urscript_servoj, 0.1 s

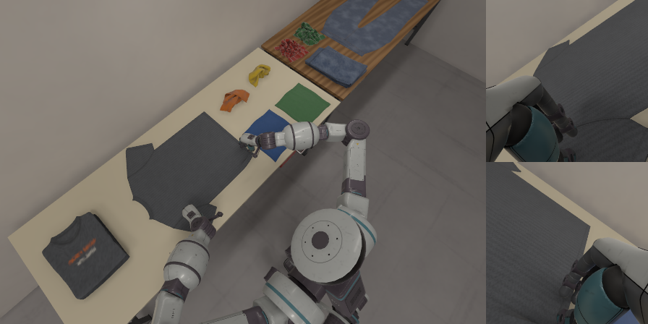R joints 130 64 -98 116 56 -62 61, 766 -285 851, 4 0 -100, 100 1 4, 17, tips 20 39 152, 31 77 155, 5 77 155. L joints -4 131 33 131 59 -50 91, 666 213 892, 3 0 -100, -100 -1 -3, 17, tips 18 -38 151, 33 -74 158, 5 -77 155. Torso joints 285. Base. Camera 310 271 2178, 28 -32 -90, -73 -69 2
servoj([2.2699, 1.1226, -1.7115, 2.0171, 0.9809, -1.0893, 1.0577]) # right
rq_move(218) # right
set_thumb([0.020, 0.039, 0.152]) # right
set_index([0.031, 0.077, 0.155]) # right
set_middle([0.005, 0.077, 0.155]) # right
servoj([-0.0731, 2.2925, 0.5715, 2.2910, 1.0254, -0.8764, 1.5871]) # left
rq_move(219) # left
set_thumb([0.018, -0.038, 0.151]) # left
set_index([0.033, -0.074, 0.158]) # left
set_middle([0.005, -0.077, 0.155]) # left
set_torso([0.285])
set_base([0.000, 0.000, 0.0000])

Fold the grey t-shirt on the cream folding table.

servoj([2.2674, 1.1251, -1.7112, 2.0227, 0.9782, -1.0902, 1.0609]) # right
rq_move(204) # right
set_thumb([0.021, 0.037, 0.153]) # right
set_index([0.030, 0.080, 0.155]) # right
set_middle([0.006, 0.080, 0.155]) # right
servoj([-0.0905, 2.2877, 0.5695, 2.3047, 0.9913, -0.8833, 1.6126]) # left
rq_move(208) # left
set_thumb([0.020, -0.037, 0.152]) # left
set_index([0.032, -0.079, 0.156]) # left
set_base([0.000, 0.000, 0.0003])
